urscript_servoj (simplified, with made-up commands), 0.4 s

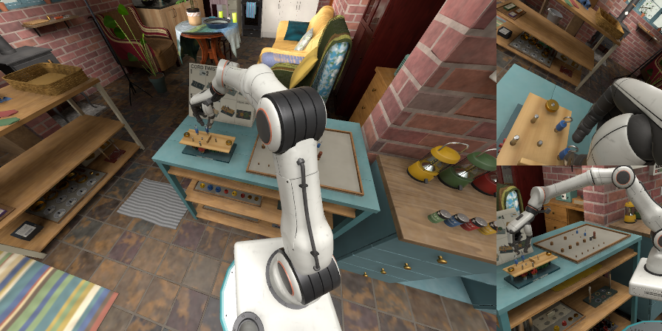R joints -15 28 79 21 55 -75, 707 293 133, 2 4 -100, 55 84 5, 7, tips 21 46 176, 22 86 178, 9 62 103, -14 57 92, -30 55 83. Torso joints 434. Base. Head -6 51. Camera 18 150 645, 62 -6 -78, -10 -100 0
servoj([-0.2634, 0.4899, 1.3707, 0.3630, 0.9668, -1.3038])
rq_move(243)
set_thumb([0.021, 0.046, 0.176])
set_index([0.022, 0.086, 0.178])
set_middle([0.009, 0.062, 0.103])
set_ring([-0.014, 0.057, 0.092])
set_little([-0.030, 0.055, 0.083])
set_torso([0.434])
set_base([0.000, 0.000, 0.0000])
set_head([-0.0998, 0.8956])

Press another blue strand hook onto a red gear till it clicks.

servoj([-0.2574, 0.4681, 1.3067, 0.2961, 1.0566, -1.2726])
rq_move(215)
set_thumb([0.021, 0.035, 0.176])
set_index([0.022, 0.098, 0.178])
set_middle([0.008, 0.062, 0.105])
set_ring([-0.015, 0.058, 0.093])
set_little([-0.030, 0.056, 0.085])
set_head([-0.1011, 0.8954])
